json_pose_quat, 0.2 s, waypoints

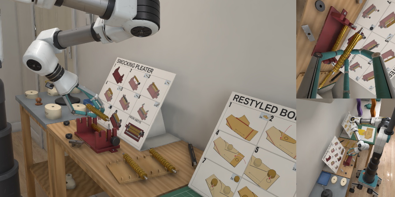R 354 43 120, 67 12 -73, 73 8 68, 26, tips 0 -14 202, 17 14 200, -18 14 201. Camera 4 -1041 500, 44 85 -28, 89 -45 3
{"arm": {"position": [0.354, 0.043, 0.120], "rotation": [0.229, 0.614, 0.700, 0.285], "gripper": 0.026, "thumb": [0.000, -0.014, 0.202], "index": [0.017, 0.014, 0.200], "middle": [-0.018, 0.014, 0.201]}}

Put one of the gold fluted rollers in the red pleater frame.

{"arm": {"position": [0.353, 0.052, 0.097], "rotation": [0.228, 0.614, 0.702, 0.279], "gripper": 0.011, "thumb": [0.000, -0.003, 0.199], "index": [0.016, 0.002, 0.199], "middle": [-0.015, 0.002, 0.199]}}
